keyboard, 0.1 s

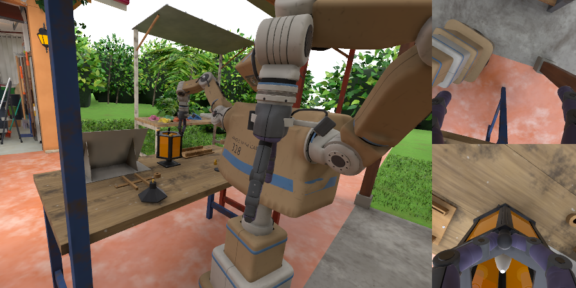R -206 277 1353, -2 100 2, -25 1 -97, 10, tips 0 -13 145, 0 14 144. L 92 156 324, 0 100 0, -40 0 -92, 126, tips 0 75 146, 0 -74 147. Base. Camera 515, 2 24 97, 100 -9 0

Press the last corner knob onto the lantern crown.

R> r4 w1 x9
